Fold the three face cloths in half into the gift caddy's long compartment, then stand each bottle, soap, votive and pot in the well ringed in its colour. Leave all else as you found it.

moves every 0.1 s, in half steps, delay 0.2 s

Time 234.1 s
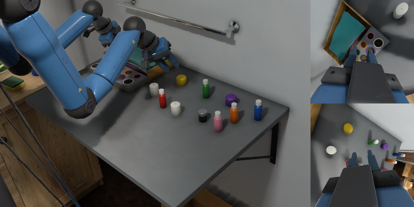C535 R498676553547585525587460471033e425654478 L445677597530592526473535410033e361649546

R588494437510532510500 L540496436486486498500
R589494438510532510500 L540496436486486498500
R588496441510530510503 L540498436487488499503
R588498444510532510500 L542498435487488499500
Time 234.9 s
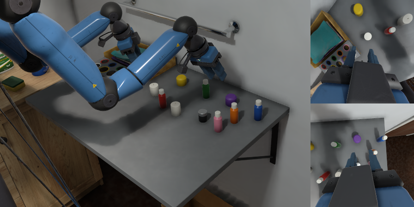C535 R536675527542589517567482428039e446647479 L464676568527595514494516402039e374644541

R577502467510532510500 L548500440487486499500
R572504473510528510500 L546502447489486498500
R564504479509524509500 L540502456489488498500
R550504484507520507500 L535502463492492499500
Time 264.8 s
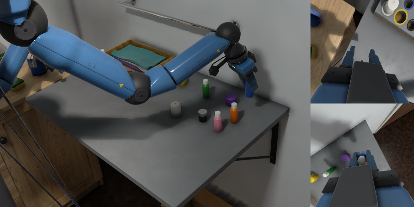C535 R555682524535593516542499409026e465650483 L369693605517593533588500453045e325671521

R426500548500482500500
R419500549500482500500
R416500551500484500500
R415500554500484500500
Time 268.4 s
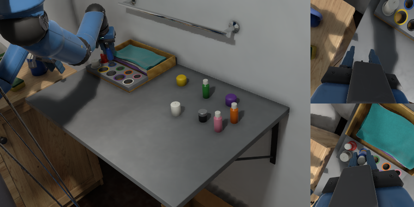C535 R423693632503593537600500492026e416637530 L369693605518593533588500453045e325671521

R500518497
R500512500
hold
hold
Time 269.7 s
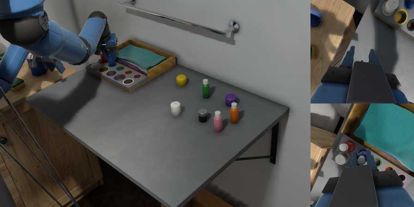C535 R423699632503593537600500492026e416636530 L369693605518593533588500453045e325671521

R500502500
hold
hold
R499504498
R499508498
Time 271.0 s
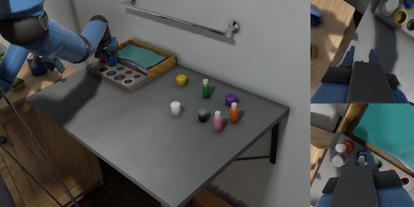C535 R423703632503593537600500492026e416635531 L369693604518593533588500453045e325671521

R499502498499500498511
R500502500500500500500
hold
hold
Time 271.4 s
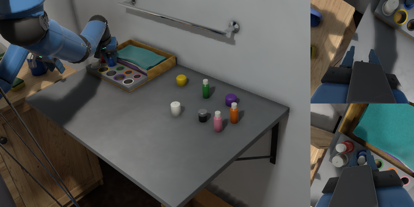C535 R423703632503593537600500492037e416635531 L369693605518593533588500453045e325671521

hold
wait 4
R499488498
R498476497
R498464494
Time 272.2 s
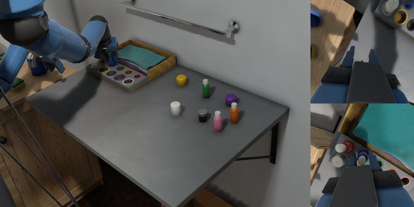C535 R423703632503593537600500492037e416636531 L369693605518593533588500453045e325671521

R498458494
R503452493
R511454487500502500500
R539462469498508501500
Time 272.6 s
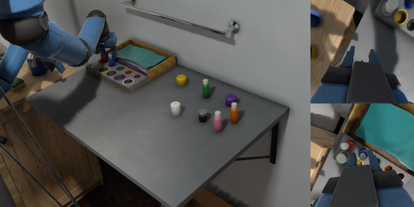C535 R423695631503593537600500492037e416638529 L369693605518593533588500453045e325671521

R568472451498514501503
R579486443498518501500
R579496443497518500500
R579500443496518501500
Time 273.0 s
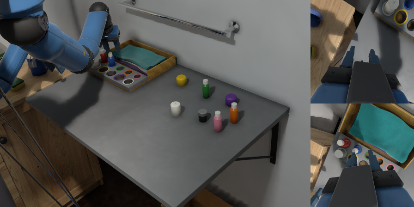C535 R433687623505593537599500485037e420645522 L369693605518593533588500453045e325671521

R579502443497518502500
R578500444498518501500
R578500444497518500500
R579500443497518500500
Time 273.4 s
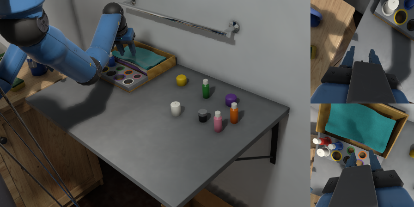C535 R451687610509594534596501471040e426651514 L369693605518593533588500453045e325671521

R581500441497518500500
R581502441498516501500
R579500443498516501503
R579500443497518500500
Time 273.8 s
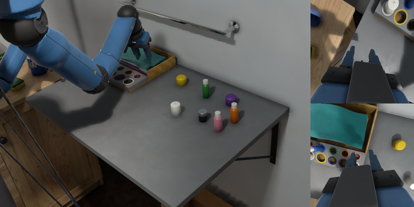C535 R468687597513594531591501459040e432654507 L369693605518593533588500453045e325671521

R579500443497518500500
R579500443498518501500
R578500444498518501500
R577500442497518500500
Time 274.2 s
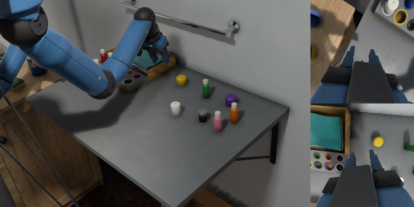C535 R486687585516595528585501447043e438656502 L369693605518593533588500453045e325671521

R577500442497518500500
R576500445497518500500
R575500446498516501503
R566502452498514501500
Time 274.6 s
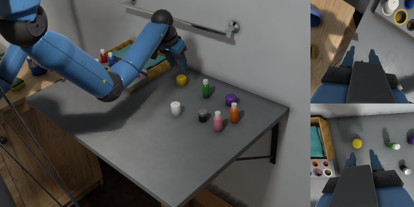C535 R503687572519595524577501436043e444655499 L369693605518593533588500453045e325671521

R557506459497514500500
R546514464497512500500
R536520471500508500500
R528518480500506500500
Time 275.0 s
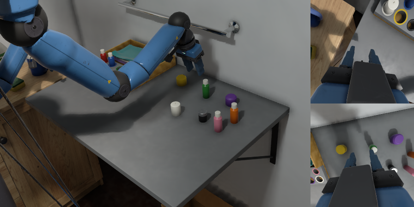C535 R517688562521596520569500428046e450654496 L370693605518593533588500453045e325671521

R519512486
R510504493499502498500
R502502496500502500500
hold
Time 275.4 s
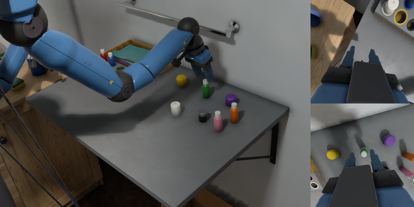C535 R523692558522596519567500425046e452653495 L370693605518593533588500453045e325671521

hold
R498506501
R501514502
R501524502
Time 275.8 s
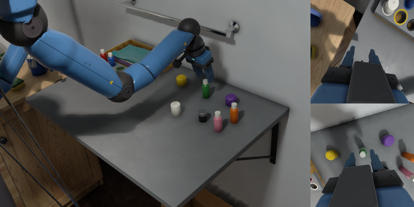C535 R523692557522596519566500425046e451653495 L369693605518593533588500453045e325671521

R500530500
R499532498
R500532500
R500528500
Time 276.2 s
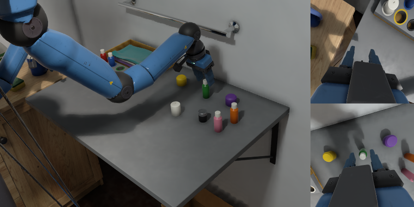C535 R523698558522596519566500425046e451654494 L369693605518593533588500453045e325671521

R500522500
R500516500
R500512500
hold
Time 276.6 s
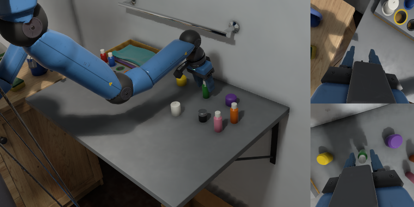C535 R523704558522596519566500425046e451654494 L369693605518593533588500453045e325671521

hold
R500498500500500500483
hold
R500500500
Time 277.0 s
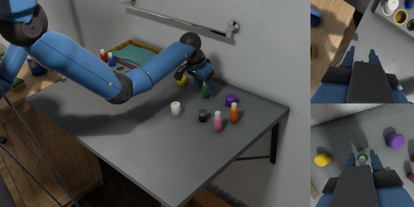C535 R523705558522596519566500425046e451654494 L369693605518593533588500453045e325671521

hold
hold
hold
R500498500500500500491
hold
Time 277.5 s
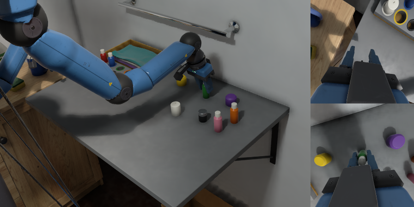C535 R523705558522596519566500425029e451654494 L369693605518593533588500453045e325671521

hold
hold
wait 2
R499490498
R499480498
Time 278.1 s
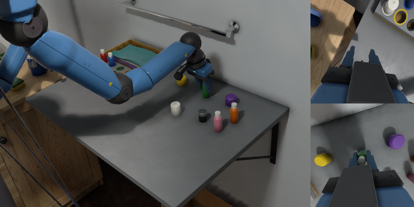C535 R523705558522596519566500425026e451654494 L369693605518593533588500453045e325671521

R500468500
R497458502
R489450508500496500500
R477446516500492500500
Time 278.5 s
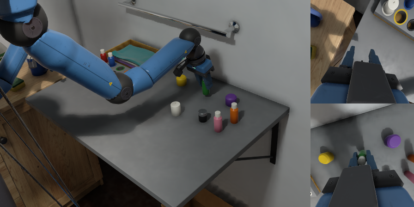C535 R523698558522596519566500425026e451654494 L370693605517593533588500453045e325671521

R459454529500490500500
R442468539500488500500
R434484545500486500500
R432494546500484500500
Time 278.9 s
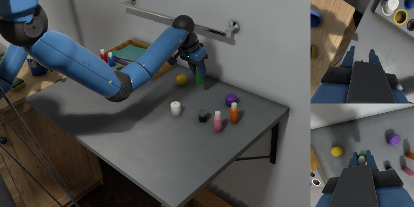C535 R514689564521596521571500430026e448654497 L370693605517593533588500453045e325671521

R430498550500482500500
R427500553500482500500
R421500555500482500500
R418500557500482500500
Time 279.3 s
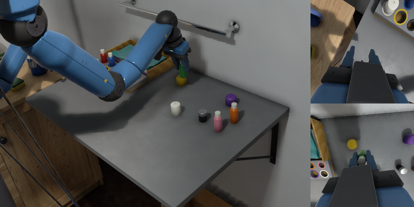C535 R499688575518596523580499440026e442655500 L369693605517593533588500453045e325671521

R416500558500482500500
R415498559501482502500
R415498559501482502500
R413498561500482500500
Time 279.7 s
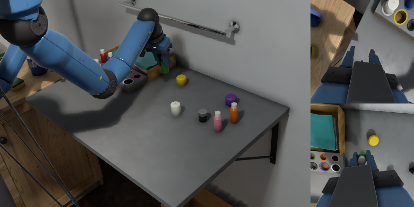C535 R480688588515596525587499451026e436655505 L369693605517593533588500453045e325671521

R415500559500482500500
R416500558501484502500
R418498557501484502500
R421498555500482500500
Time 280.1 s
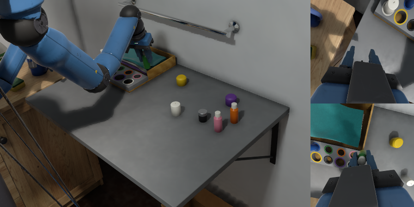C535 R461688601511596527593500463026e429652512 L369693605517593533588500453045e325671521

R426498551500482500500
R431500548500482500500
R434504545500484500500
R437512543501486502500
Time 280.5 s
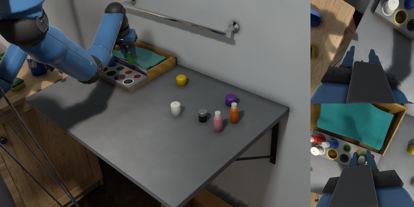C535 R445688613507596528597499476026e424647520 L369693605517593533588500453045e325671521

R452522532501488502500
R468528521500490500500
R485526511
R497524502
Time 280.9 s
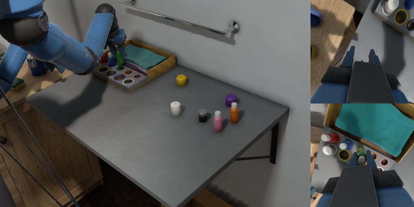C535 R434693620505596528599500485026e420643525 L369693605518593533588500453045e325671521

R500518497
R500512497
R500506500
R500502500
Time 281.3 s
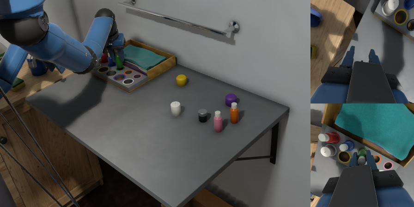C535 R434697620504596528599500486026e420643525 L370693605517593533588500453045e325671521

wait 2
R500500500
hold
R500502500
R500504500
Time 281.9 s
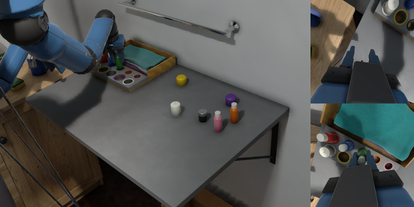C535 R434698621504596528599500486026e420642525 L369693605518593533588500453045e325671521

R500506500
R500508500
R499506498
R499504498
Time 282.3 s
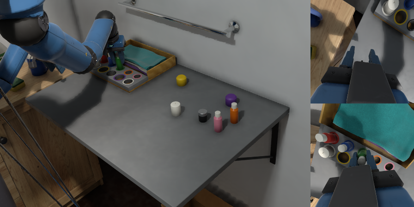C535 R434699621504596528599500486026e420642525 L369693605518593533588500453045e325671521

R500502500
hold
hold
hold
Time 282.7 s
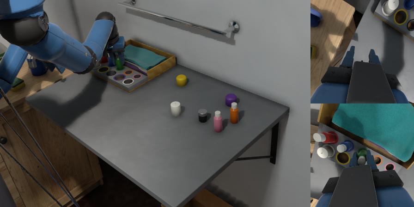C535 R433700621504596528599500486026e420642525 L369693605518593533588500453045e325671521

R500504500
R500508500
R499510498
R499512498
R500512500
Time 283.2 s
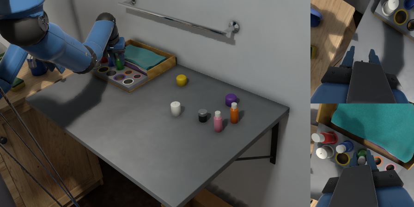C535 R433701621504596528599500486026e420642525 L369693605518593533588500453045e325671521

R500506500
R500502500
hold
hold
R499502498500500500514
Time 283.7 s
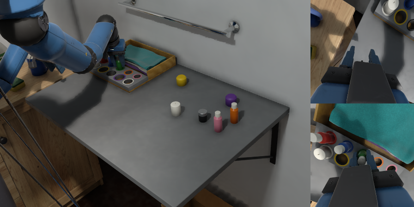C535 R433703621504596529599500486026e420642525 L369693604518593533588500453045e325671521

R499502498500500500512
hold
hold
R500500500
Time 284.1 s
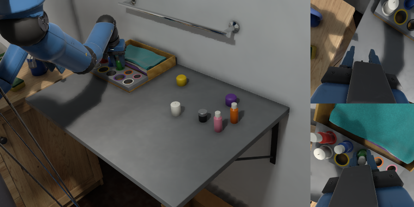C535 R433703620504596529599500486038e420643525 L369693605518593533588500453045e325671521

hold
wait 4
R499486498
R498474497
R498462497
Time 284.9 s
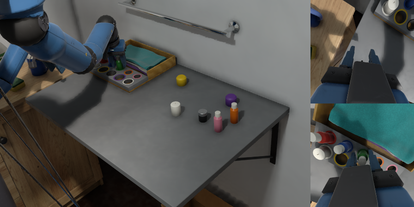C535 R433702620504596529599500486038e420643525 L369693605518593533588500453045e325671521

R499454496
R503450493500502500500
R511454485500504500500
R539464462500510500500
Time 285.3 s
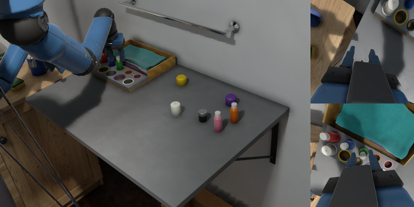C535 R433693619505596529599500485038e420644524 L369693605518593533588500453045e325671521

R566474438500516500500
R576488428498520501500
R576496430498520501500
R574500432498520501500
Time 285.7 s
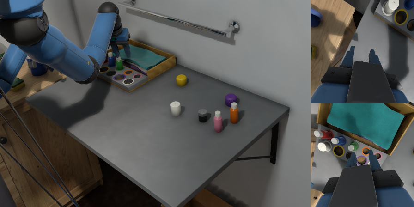C535 R445687608507596528597500475038e424650516 L369693605518593533588500453045e325671521

R573502430498520501503
R573502430499520498500
R574500432499520498500
R574500429498520501500
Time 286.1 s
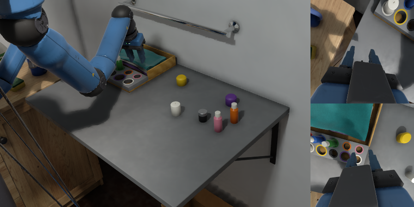C535 R461687593511596527592500460038e428656506 L369693605518593533588500453045e325671521

R574500429498520501500
R574500429498520501500
R576500430499520498500
R574500432499520498500
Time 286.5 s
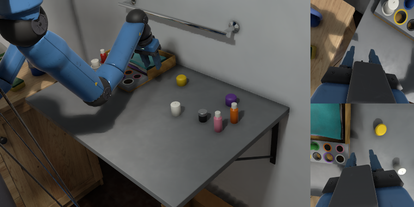C535 R478687577514596524585501447041e433660498 L369693605518593533588500453045e325671521

R573500430498520501500
R574500429498520501500
R574500429499518498503
R573500430499518498500
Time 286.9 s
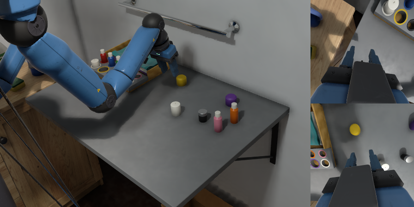C535 R494687561517596521576501435041e438661492 L369693605518593533588500453045e325671521

R573500430500520500500
R573500430498520501500
R571498431497520500500
R571498431499520498500
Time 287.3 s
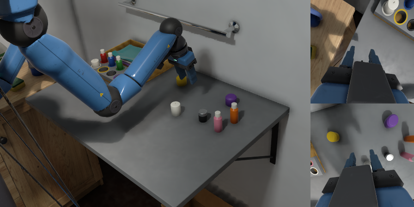C535 R511687546520596518565501424044e443661487 L369693605518593533588500453045e325671521

R571500431500520500500
R570500432500520500500
R569500435499520498500
R563502440497518500500
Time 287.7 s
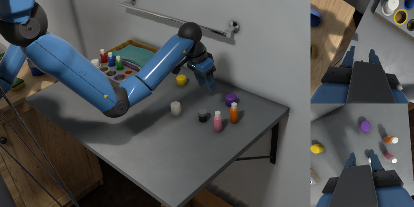C535 R526687531522596515553501415044e450659483 L369693605518593533588500453045e325671521

R552506450498514501500
R542512460500512500500
R534520465500510500500
R526518474499508498500
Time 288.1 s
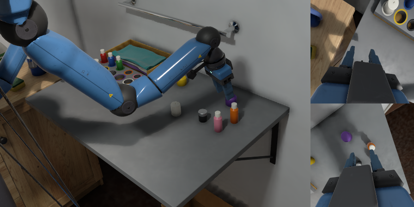C535 R538689519523597511543500410044e456656480 L370693605518593533588500453045e325671521

R517512483
R509506491500502500500
hold
hold
